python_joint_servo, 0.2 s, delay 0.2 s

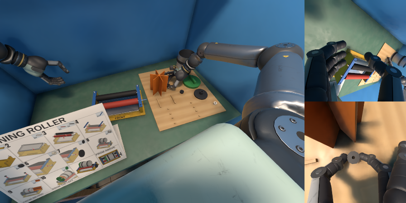R joints 90 69 -109 82 -47 30 128, 573 -394 847, 23 53 -82, 94 -32 5, 22, tips 0 -25 145, 23 91 139, 0 15 146, -23 92 138. L joints 105 23 -118 45 -55 48 -125, 758 188 1011, 17 -51 -85, 27 -80 53, 38, tips 0 29 145, 23 -27 147, 0 -27 147, -23 -27 146. Torso joints 698. Base. Head -27 54. Camera 120 -34 1415, 53 -27 -81, -45 -89 0
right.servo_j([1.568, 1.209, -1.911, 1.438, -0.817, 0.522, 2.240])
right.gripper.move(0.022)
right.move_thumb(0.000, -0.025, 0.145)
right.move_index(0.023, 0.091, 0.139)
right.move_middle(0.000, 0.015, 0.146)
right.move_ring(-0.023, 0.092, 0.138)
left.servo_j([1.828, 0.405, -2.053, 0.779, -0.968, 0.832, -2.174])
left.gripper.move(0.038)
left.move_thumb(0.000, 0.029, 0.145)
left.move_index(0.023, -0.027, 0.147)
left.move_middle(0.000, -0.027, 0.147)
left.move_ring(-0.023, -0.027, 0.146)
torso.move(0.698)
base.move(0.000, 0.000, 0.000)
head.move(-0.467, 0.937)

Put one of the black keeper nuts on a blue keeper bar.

right.servo_j([1.607, 1.222, -1.892, 1.457, -0.868, 0.517, 2.237])
right.gripper.move(0.007)
right.move_thumb(0.000, -0.011, 0.140)
right.move_index(0.023, 0.084, 0.142)
right.move_middle(0.000, -0.002, 0.139)
right.move_ring(-0.023, 0.080, 0.144)
left.servo_j([1.830, 0.408, -2.051, 0.784, -0.969, 0.828, -2.174])
left.gripper.move(0.039)
left.move_thumb(0.000, 0.029, 0.144)
left.move_middle(0.000, -0.027, 0.146)
